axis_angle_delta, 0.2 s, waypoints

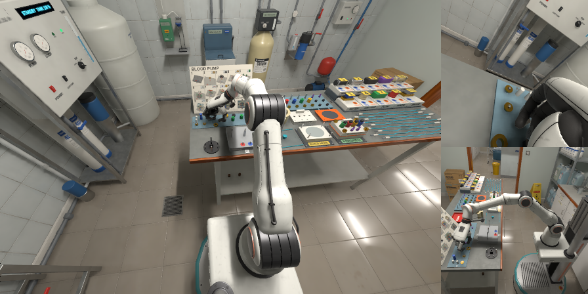R 768 96 32, 0 0 -100, 36 93 0, 22, tips 23 36 155, 24 97 157, 9 61 105, -14 57 94, -30 55 85. Base. Camera 19 148 671, 63 -7 -77, -11 -99 0

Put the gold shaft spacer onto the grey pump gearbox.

position: -0.3 0.0 -0.5; gripper: 2.1; thumb: 0.0 0.0 0.0; index: 0.0 0.0 0.0; middle: 0.0 0.0 0.0; ring: 0.0 0.0 0.0; little: 0.0 0.0 0.0
base: 0.0 0.0 0.0
